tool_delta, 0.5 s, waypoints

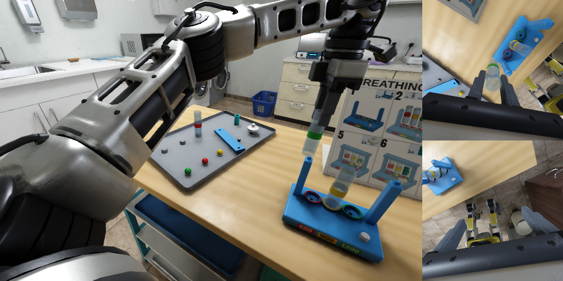R 355 44 5, 0 100 0, 70 0 -71, 110. L 244 167 369, -4 100 -6, -19 -7 -98, 29. Base. Head 46 32. Camera 380, 0 53 85, 100 0 0

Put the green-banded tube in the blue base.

R500500500500500500500 L576508523493498505488 B500500500
